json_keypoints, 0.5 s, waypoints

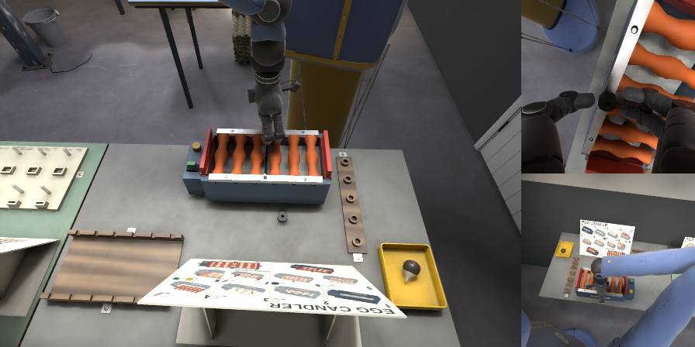R 476 -74 950, 0 0 -100, 83 55 0, 40, tips 0 -32 159, 15 31 160, -15 31 160. Base. Camera 1013 112 1570, -52 -20 -83, -34 94 -2
{"arm": {"points": [475.3, -73.1, 1069.8, 450.6, -90.2, 949.8, 500.9, -56.9, 949.8], "thumb": [0.0, -31.9, 158.5], "index": [15.2, 31.1, 159.8], "middle": [-15.2, 30.8, 160.0]}, "base": [0.0, 0.0, 0.000]}

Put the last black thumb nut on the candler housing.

{"arm": {"points": [476.0, -75.0, 1098.2, 453.0, -94.2, 978.1, 499.7, -56.4, 978.2], "thumb": [0.0, -32.4, 158.0], "index": [15.2, 31.5, 160.0], "middle": [-15.2, 30.9, 159.7]}, "base": [-0.1, 0.0, 0.000]}
